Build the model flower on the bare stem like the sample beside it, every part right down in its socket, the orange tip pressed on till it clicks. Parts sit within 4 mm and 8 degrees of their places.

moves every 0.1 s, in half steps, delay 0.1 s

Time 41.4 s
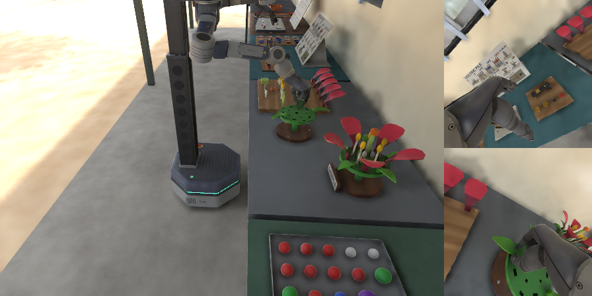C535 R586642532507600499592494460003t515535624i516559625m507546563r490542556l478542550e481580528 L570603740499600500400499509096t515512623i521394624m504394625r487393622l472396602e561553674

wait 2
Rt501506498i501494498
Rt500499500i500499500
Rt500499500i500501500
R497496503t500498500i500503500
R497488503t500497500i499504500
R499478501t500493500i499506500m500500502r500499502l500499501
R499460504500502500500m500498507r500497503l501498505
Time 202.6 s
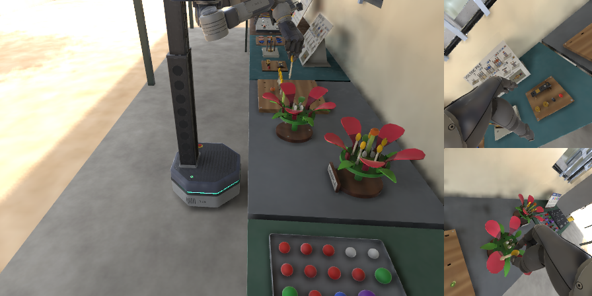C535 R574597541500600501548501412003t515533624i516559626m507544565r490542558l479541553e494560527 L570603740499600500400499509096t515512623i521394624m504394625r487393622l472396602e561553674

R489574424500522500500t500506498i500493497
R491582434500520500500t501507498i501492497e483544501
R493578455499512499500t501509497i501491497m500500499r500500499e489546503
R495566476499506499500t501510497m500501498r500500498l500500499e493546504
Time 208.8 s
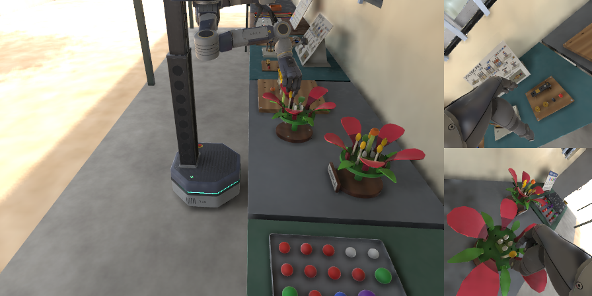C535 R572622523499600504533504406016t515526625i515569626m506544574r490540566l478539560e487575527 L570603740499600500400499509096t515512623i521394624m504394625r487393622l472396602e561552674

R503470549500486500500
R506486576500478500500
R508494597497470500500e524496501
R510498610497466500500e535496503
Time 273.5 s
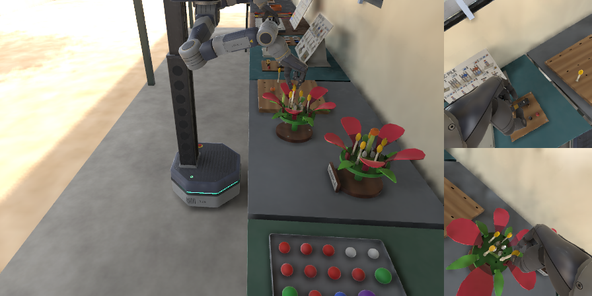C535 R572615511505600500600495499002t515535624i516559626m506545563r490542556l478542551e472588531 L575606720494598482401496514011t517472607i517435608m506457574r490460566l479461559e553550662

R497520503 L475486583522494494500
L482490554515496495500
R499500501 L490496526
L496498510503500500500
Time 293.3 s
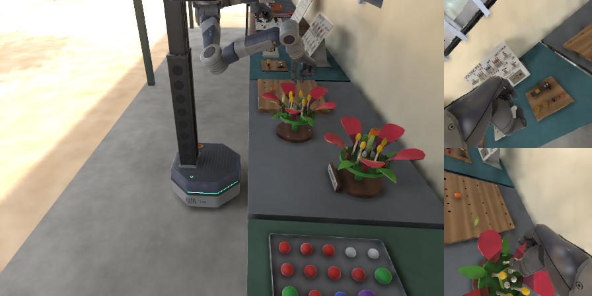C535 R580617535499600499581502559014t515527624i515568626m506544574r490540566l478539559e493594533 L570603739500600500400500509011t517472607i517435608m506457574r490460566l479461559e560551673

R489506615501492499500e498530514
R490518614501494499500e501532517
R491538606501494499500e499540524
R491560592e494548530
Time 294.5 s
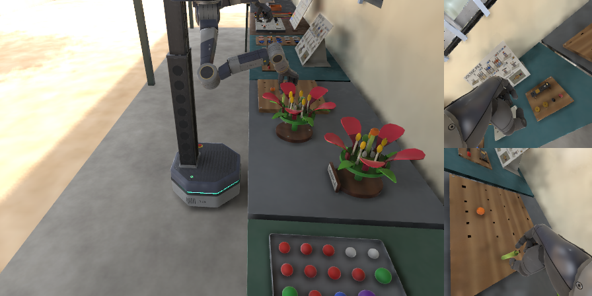C535 R577647575500600500576500565014t515527624i515568626m506544574r490540566l478539559e486617548 L570603739500600500400500509011t517472607i517435608m506457574r490460566l479461559e560550673

hold
hold
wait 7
R497500500t499504500i500493499
hold
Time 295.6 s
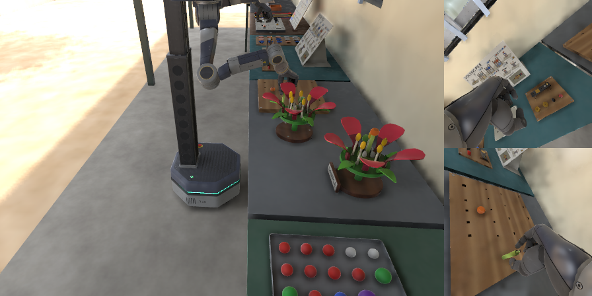C535 R577647575500600499576500565014t515527624i515567626m506544574r490540566l478539559e486617548 L570603739500600500400500509011t517472607i517435608m506457574r490460566l479461559e560551673

R499500501t500504500i500494500
Rt500504500i500496500
Ri500496500
Rt500504500i501495500
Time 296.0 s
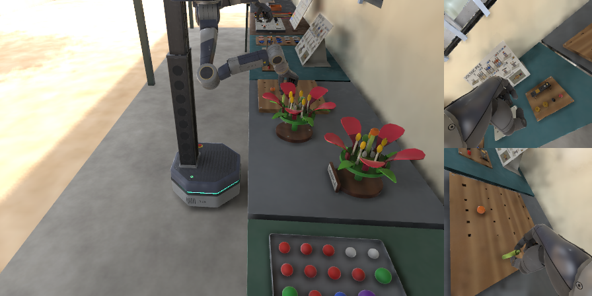C535 R577648575500600499576500565005t515532624i516560626m506544574r490540566l478539559e485617548 L570603739500600500400500509011t517472607i517435608m506457574r490460566l479461559e560551673

Rt500504500i501495500
Rt500501499i500498499
Rt501505498i501494497m500500499r500500499l500500499
Rt501510497i501491496m500500497r500500497l501500497
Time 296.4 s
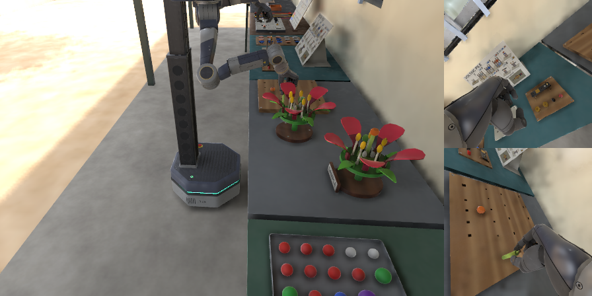C535 R577648575500600499576500565003t515533624i516557626m506544574r490540566l478539559e486617548 L570603739500600500400500509011t517472607i517435608m506457574r490460566l479461559e560551673

R497490503t501511497i502490497
R497478503t501511497m500500497r500500497l501501497
R499452501m500500497r500500497
R499428501i501490496m500500497r500500497l500500498
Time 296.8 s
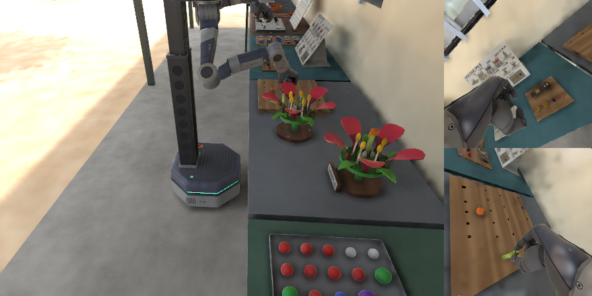C535 R577644575500600499576500565001t515534624i517556625m506544571r490540562l479540556e486616548 L570603739500600500400500509011t517472607i517435608m506457574r490460566l479461559e560551673

R499412501m500500497r500500497l500500498e524460465
R497410500e526454464
R498408493m500500497r500501497l500501498e527452468
R499408480e526448469
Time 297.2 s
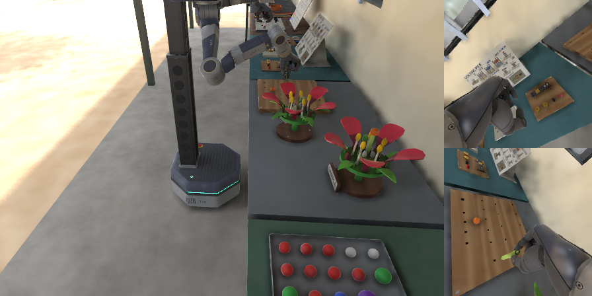C535 R577626574501600499576500565001t515534624i516556625m506544567r491540559l479540554e490609541 L570603739500600500400500509011t517472607i517435608m506457574r490460566l479461559e560551673

R501408452e521440468
R500410421501500501500m500500497r499501499l500501498e514438470
R502412398e510436471
R503422385e513432474
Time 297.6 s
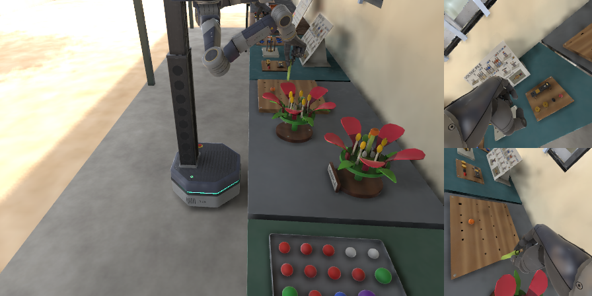C535 R578606561500600500576500565001t515534624i516556625m506545564r490541557l478541551e495596534 L570603739500600500400500509011t517472607i517435608m506457574r490460566l479461559e560550673

R503446380500498500500m500501499r500501499
R503472380
R504504384
R503530391e514478497
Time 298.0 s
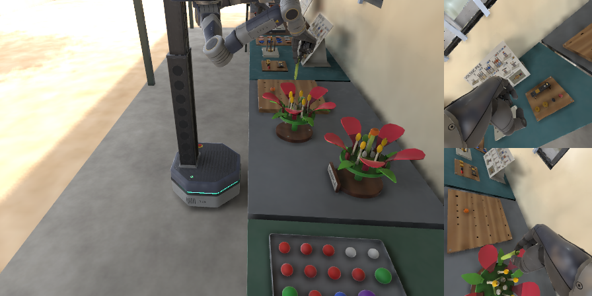C535 R579596535500600501575499566002t515534624i516556625m506545563r490542556l478542551e497584530 L570603739500600500400500509011t517472607i517435608m506457574r490460566l479461559e560551673

R500558412e508496500
R499576439e506516505
R499578469e504526507
R498566490
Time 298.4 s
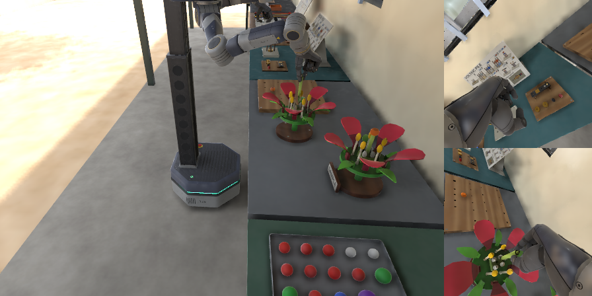C535 R580610517500600501576499566002t515534624i516556625m506545563r490542556l478542551e499584530 L570603739500600500400500509011t517472607i517435608m506457574r490460566l479461559e560551673

R497542500
R497520503
R499506504
hold
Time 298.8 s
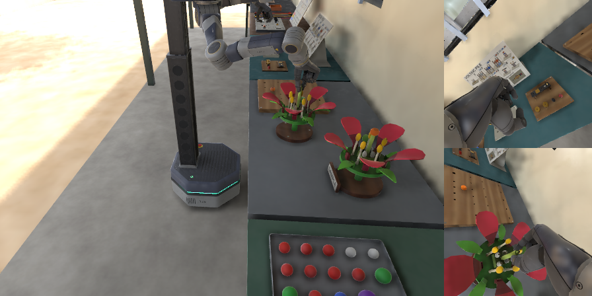C535 R580618516500600500576500565002t515534624i516556625m506545563r490542556l478542551e498588532 L570603739500600500400500509011t517472607i517435608m506457574r490460566l479461559e560551673

hold
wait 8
R497498503
R497502506
R499504504
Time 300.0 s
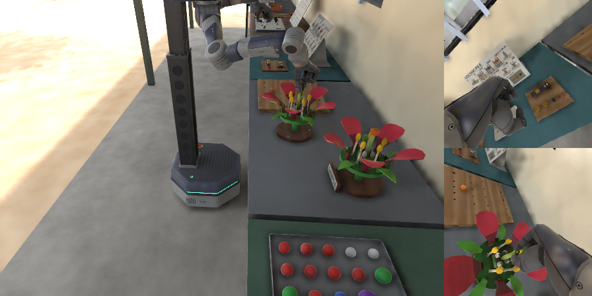C535 R580618517500600500576500565002t515534624i516556625m506545563r490542556l478542551e498589532 L570603739500600500400500509011t517472607i517435608m506457574r490460566l479461559e560551673

R500506503
R499506501500498500500
R499506501501498501500
R499502501
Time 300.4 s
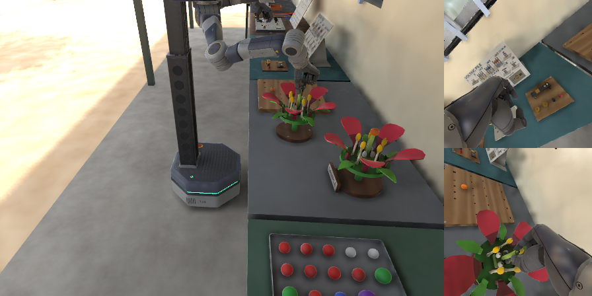C535 R580620517500600500575500566002t515534624i516556625m506545563r490542556l478542551e498589532 L570603739500600500400500509011t517472607i517435608m506457574r490460566l479461559e560551673

hold
hold
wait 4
R499504501
R499508501
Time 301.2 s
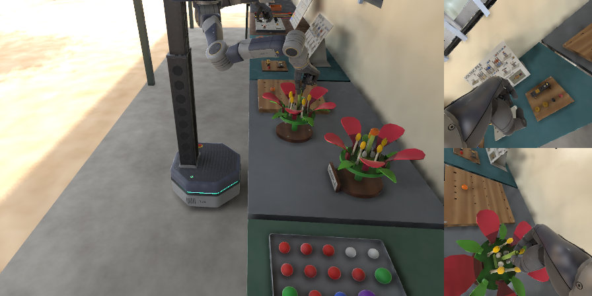C535 R580620517499600501575500566002t515534624i516556625m506545563r490542556l478542551e499589532 L570603739500600500400500509011t517472607i517435608m506457574r490460566l479461559e560551673

R497510503
R497506503
R499502501
hold
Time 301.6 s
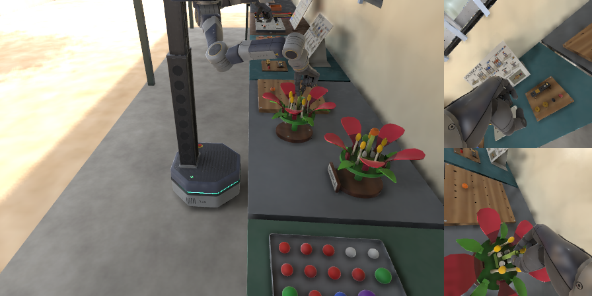C535 R580623517499600501575500566002t515534624i516556625m506545563r490542556l478542551e499590533 L570603739500600500400500509011t517472607i517435608m506457574r490460566l479461559e560551673

hold
R497498503
hold
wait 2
Rt501505499i501495499
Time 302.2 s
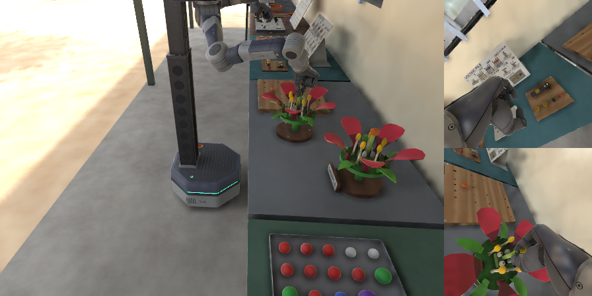C535 R580623517499600501575500566002t515534624i516556625m506545563r490542556l478542551e499590533 L570603739500600500400500509011t517472607i517435608m506457574r490460566l479461559e560551673

R499496501t500501500i500499500
Rt500498500i500501500
Rt500497500i500502500
Rt500496500i499504500
Rt500493500i499509500m500500502r500499502l500499501
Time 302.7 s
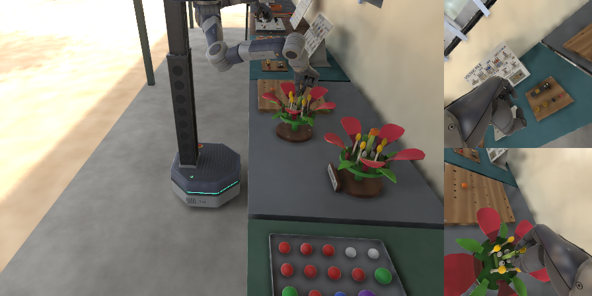C535 R580623516499600501575500566005t515532624i516558625m506545563r490542556l478542551e499590533 L570603739500600500400500509011t517472607i517435608m506457574r490460566l479461559e560551673

Rt500490500i499514500m500498507r500497503l501497503
Rm500499504r500499506l501498505
Rt500495500m500499506r500499504
Rm500500505r500500503l500500502
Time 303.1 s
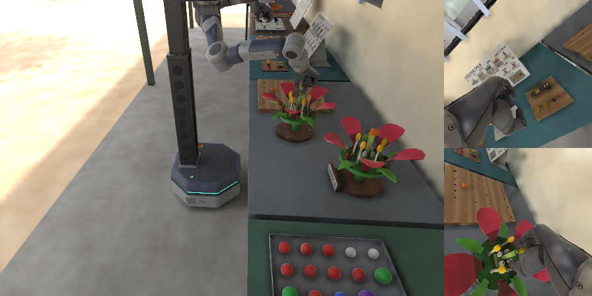C535 R580622516499600501575500566021t515522624i515572626m506544568r490540561l479539555e499590533 L570603739500600500400500509011t517472607i517435608m506457574r490460566l479461559e560551673

Rm500500505r500500502l500500503
Rr500500502
Rm500500502r500500502l500500503
Rr500500502
